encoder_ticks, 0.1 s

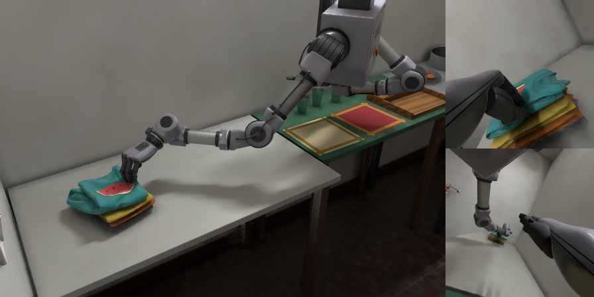R joints -58 -2 137 -89 60 89, 166 -25 966, 30 70 -65, 47 49 74, 29, tips 55 104 74, 30 143 97, 5 154 102, -20 144 98, -44 122 85. L joints 26 31 61 -30 -60 72, 559 684 892, 15 40 -91, -31 -85 -42, 1, tips 14 -35 125, 21 -51 126, 5 -51 126, -11 -49 123, -28 -48 109. Torso joints 428. Base. Camera -250 1569 1703, 38 -76 -52, -90 -44 -2
1384,2020,3602,1031,2732,3063,29,55,104,74,30,143,97,5,154,102,-20,144,98,-44,122,85,2344,2398,2739,1709,1365,2869,1,14,-35,125,21,-51,126,5,-51,126,-11,-49,123,-28,-48,109,428,0,0,2048

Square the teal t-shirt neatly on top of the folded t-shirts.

1384,2021,3602,1032,2732,3063,29,55,104,74,30,143,98,5,153,102,-20,144,98,-44,122,85,2342,2397,2740,1709,1363,2869,0,20,-77,104,19,-28,115,5,-40,120,-11,-48,122,-28,-49,109,428,0,0,2048
